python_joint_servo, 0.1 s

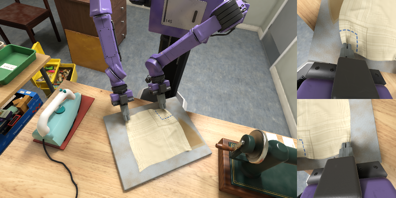R joints 115 19 21 95 -36 6 -18, 606 -131 796, 50 40 -77, 62 -78 0, 2. L joints 110 -14 42 93 -74 -81 168, 488 18 797, 49 40 -77, 63 -78 0, 2. Torso joints 714. Camera 1010 14 1464, -63 -9 -77, -25 97 9
right.servo_j([2.012, 0.326, 0.373, 1.659, -0.634, 0.108, -0.321])
right.gripper.move(0.002)
left.servo_j([1.926, -0.241, 0.739, 1.619, -1.286, -1.415, 2.928])
left.gripper.move(0.002)
torso.move(0.714)

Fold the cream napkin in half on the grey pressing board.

right.servo_j([2.223, 0.307, 0.311, 1.804, -0.550, 0.015, -0.253])
right.gripper.move(0.001)
left.servo_j([2.034, -0.165, 0.857, 1.688, -1.150, -1.450, 2.868])
left.gripper.move(0.001)
torso.move(0.715)
